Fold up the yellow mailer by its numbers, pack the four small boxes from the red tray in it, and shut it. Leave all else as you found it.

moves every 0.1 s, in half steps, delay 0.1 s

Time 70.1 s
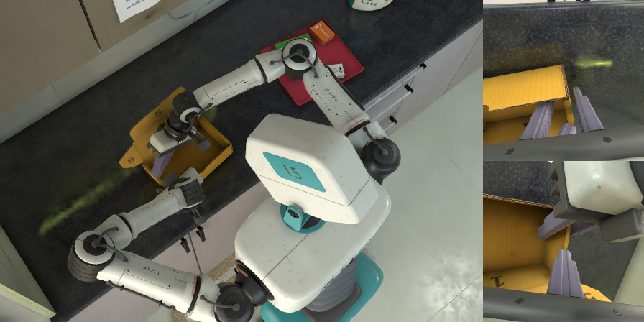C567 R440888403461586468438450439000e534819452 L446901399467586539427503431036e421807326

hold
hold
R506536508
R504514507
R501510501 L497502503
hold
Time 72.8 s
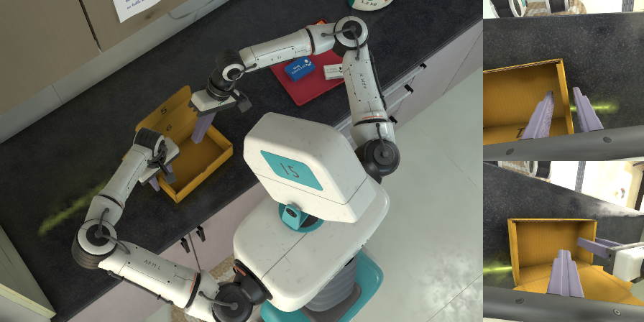C567 R468874423464587466431450448000e566813464 L444897401500600500427500431036e423807332

hold
hold
R504502504501500499500 L500500500500500500464
R525504523510498490500 L498502496500498500500
R551504545519496482500 L498502493
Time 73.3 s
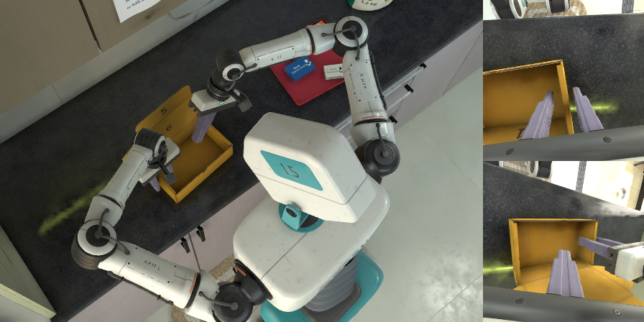C567 R471875425467589468429454446000e566812464 L444897400500600500428500431036e423807332

R575504563528492474500e517466494 L497502494
R590508574533490468500e515464492
R593508582536490465500e514464491
R593510582534494466540 L499500504
R586508578523520475540 L488500524
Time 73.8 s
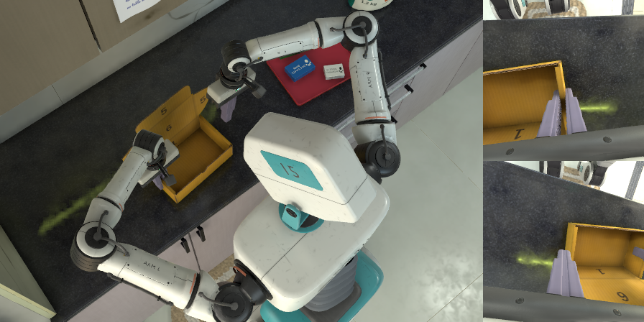C567 R494876445494600494426492433000e571804462 L443897400500600500428500431008e423807331

R579508574511550486540 L475500547
R573510574504570493540 L466500559
R570510572501580499540e569506499 L465502560500498500500
R569510570500582500525e569508497 L466502556
R567508572500582500500e562514495 L469502550501500501521
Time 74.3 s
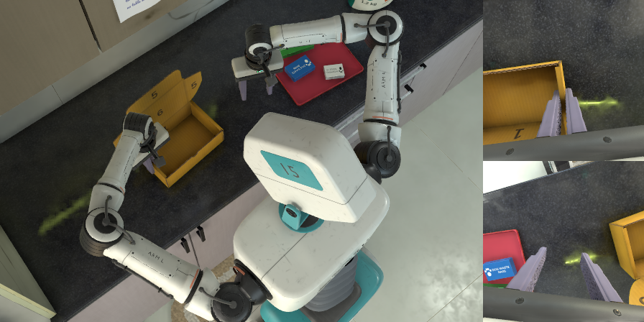C567 R514879464499600500400499490069e589805462 L435897414500600500428500430009e426812342

R567510572499582499500e558516494 L481502532
R567508572500582500500
R567510572501582499500
R566512570501580499500
R564522569501570499500
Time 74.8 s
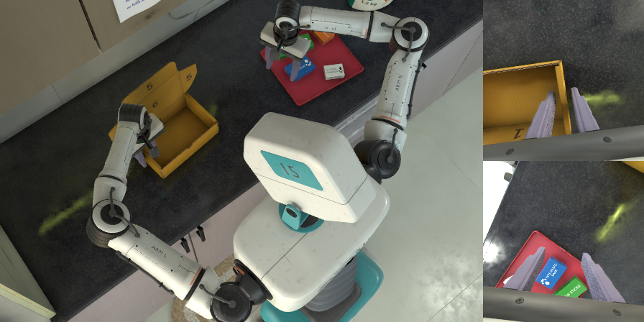C567 R532881484500600500423500563069e604811460 L433897418500600500428500430030e428813345

R561534566501558499500
R553542555500534500500
R541542541
R522526523e508504497
R506508508501500499500
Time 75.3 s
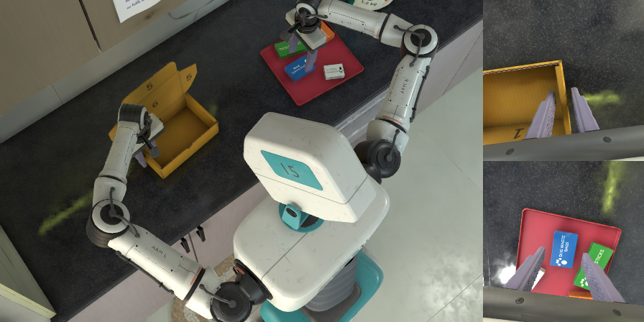C567 R545891497500600499443500582069e609816459 L433897418500600500428500430030e428813345

hold
hold
R500522500
R500542500e499522504
R500550500
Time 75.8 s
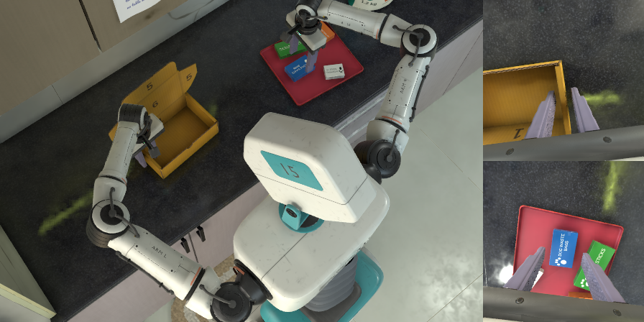C567 R545895497500600500443500582069e609817460 L433897418500600500428500430030e428813345

R499546501501500501497
R499538501
R499528499
R500514500
R500504500500500500497
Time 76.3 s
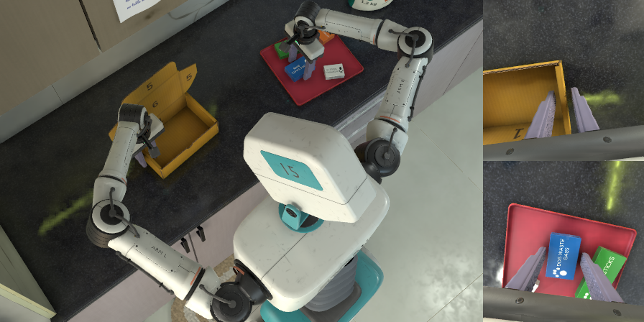C567 R544904497500600500443500582066e608820460 L433897418500600500428500430030e428813345

hold
R500500500500500500497
hold
R500500500500500500497
hold
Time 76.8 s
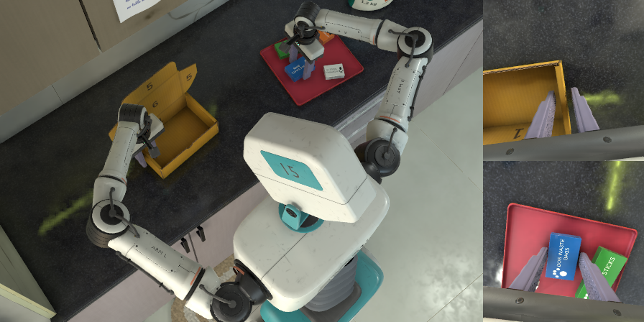C567 R545904497500600500443500582057e608820460 L433897418500600500428500430030e428813345

R500500500500500500497
hold
R500500500500500500497
hold
R500500500500500500497
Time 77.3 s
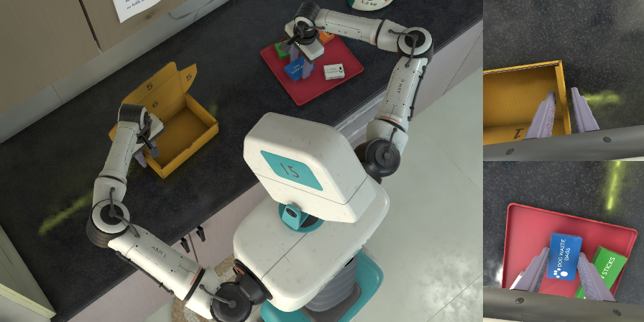C567 R545904497500600500443500582051e608820460 L433897418500600500428500430030e428813345

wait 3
R497466497 L501466499
R490434493500496500500 L501432496e505460491
R471432481500472500497 L494412486500498500500
R452452466499446499500 L481416474499494499500
R438466458499432499500 L459434453499486499500
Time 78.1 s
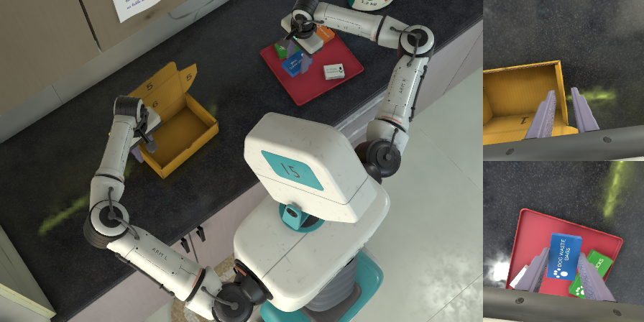C567 R539892493500600500427500569051e606817461 L431880415500600500430500429030e428804341

R431474454500426500500e458476510 L440452438500478500500
R429478450500424500500 L430462434500474500500
R429478453500424500500 L428464443499470501500
R429480453500426500500 L437470465497456500500
R429480453500426500500 L450476489500440500500
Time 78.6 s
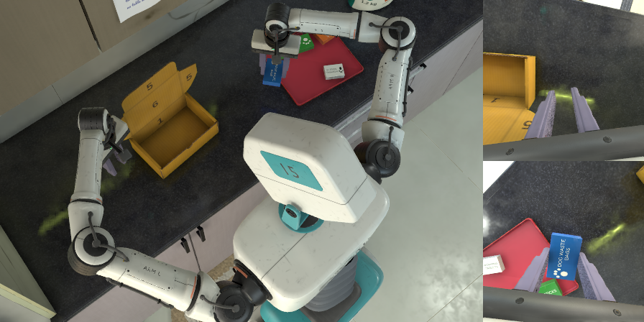C567 R519885480500600501400500504051e592812464 L414869401500600500453500412030e423800326

R429480453499424501500e439482503 L462482505500428500500e510488512
R429480453499424501500 L466484512499422501500e515486525
R428480454500426500500 L468484519499420501500e515492534
R426486453500430500500 L467484524500420500500e515498536
R417490452500452500500 L467486526500420500500
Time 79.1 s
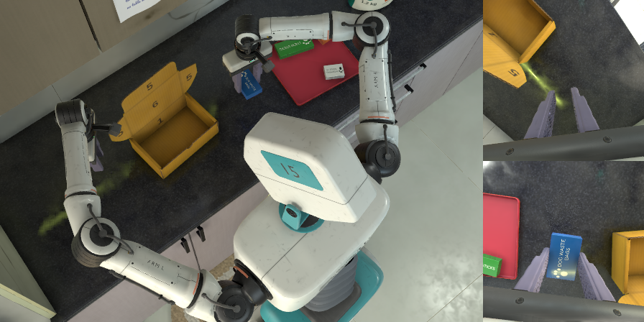C567 R500880467500600500421500438051e574807464 L404864404500600500524500403030e427798333

R406494448500478500500 L468486528500424500500
R401500445 L475488523501436501500
R397504446 L481492518500452503500
R395508445 L489494509500474503500
R399510446e405506455
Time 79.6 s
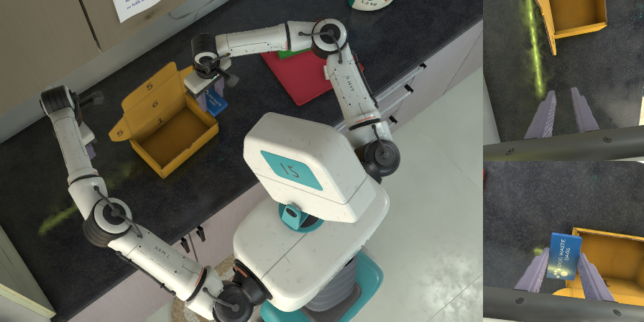C567 R472881453501600500428501431051e546808457 L398861410500600500569500428030e431800343

R417510454e422508457
R438508464e442510465 L500500500
R467506483e471506481
R490500496500500503500
hold
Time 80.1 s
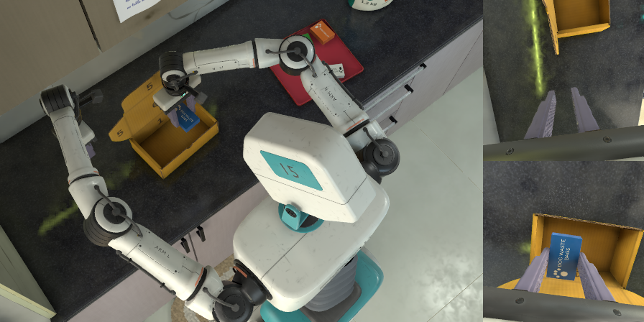C567 R458883445501600500428500431051e533810449 L398861410499600500569500428030e431800342

hold
hold
hold
R497524503
R495550506
R496566504
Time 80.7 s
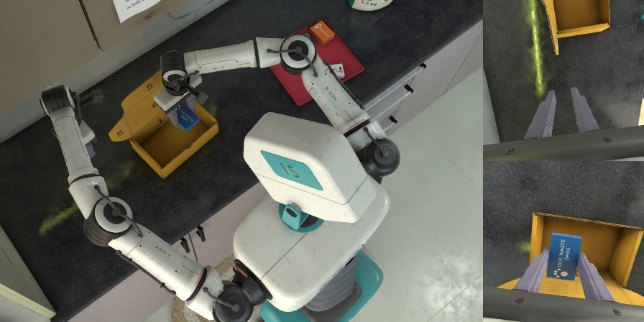C567 R458886445500600500428500431051e533812449 L398861410499600500569500428030e431800342

R499568501
R500560500
R500550500
R501538501
R500528500500500500513
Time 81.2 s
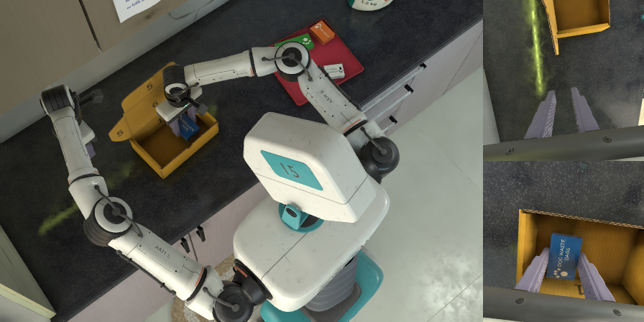C567 R458902446500600500428500431051e531820450 L398861410499600500569500428030e431800342

R500514500
hold
hold
hold
hold
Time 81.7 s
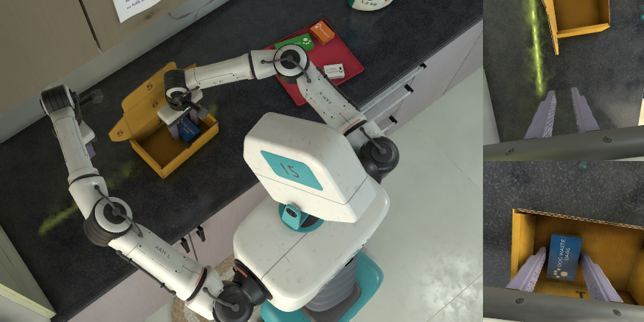C567 R458905446500600500428500431064e531821450 L398861410499600500569500428030e431800342

hold
R500500500
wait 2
R501464499
R503424497
R507394498e513442498
R519388504e521438501
R549414530e552452521
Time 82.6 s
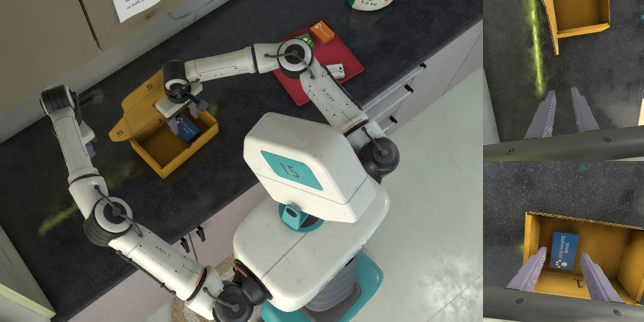C567 R459887445500600500428500431064e535810450 L398862410499600500569500428030e431800342

R581452557e580470540
R598480574
R598492576499504499503
R594498575499516499500
R587502574500534497500
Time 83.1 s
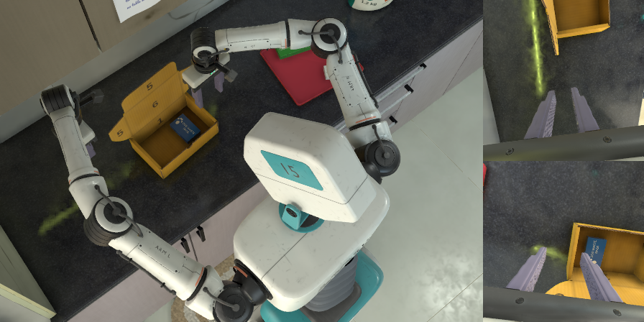C567 R482877462499600500426499433064e560807461 L398861410499600500569500428030e431800342

R580504570501558499500
R574506567500576500500e565498509
R570506566500582500500
R568506567500584500500
R570508569500584497500
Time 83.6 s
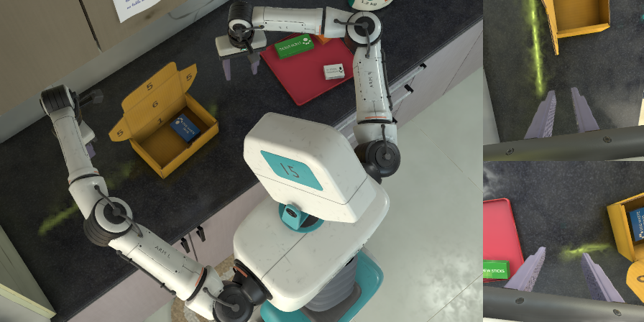C567 R503878481499600500401499489067e578808464 L398861410499600500569500428030e431800342

R570508569500584497500
R568508567500584500500
R570508566500584500500e541504497
R570510566500584500500e532502498
R567512566501582499500
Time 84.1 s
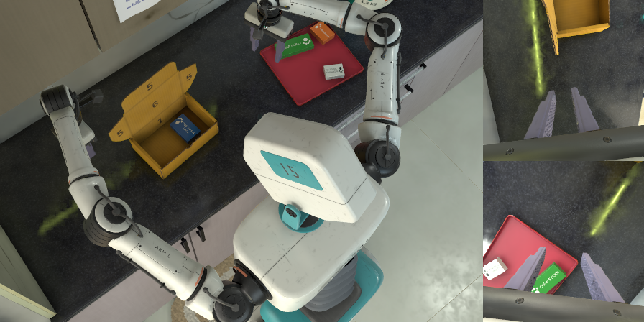C567 R522881499500600499424500565067e589810464 L398861410499600500569500428030e431800342

R567522566501572499500
R567532563501560499500
R557540554500534500500
R542540543501510501500
R523526525
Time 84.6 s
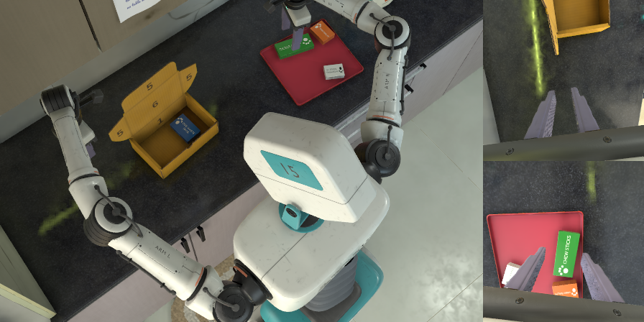C567 R539889516500600499466501594067e593815464 L398861410499600500569500428030e431800342

R509508508501500499500
hold
hold
hold
hold
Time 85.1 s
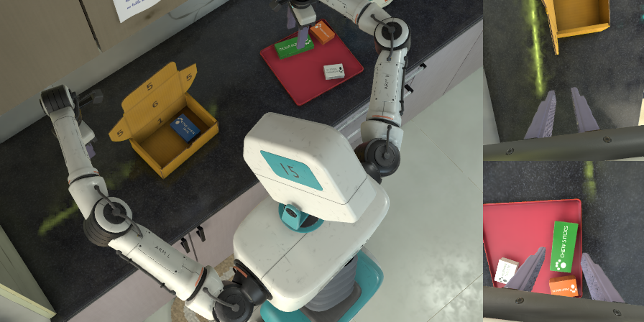C567 R541891518500600500466500594067e593815464 L398861410499600500569500428030e431800342

R497530500500498500500
R499558501500496500497
R501560501
R500542500501498501500
R501522499
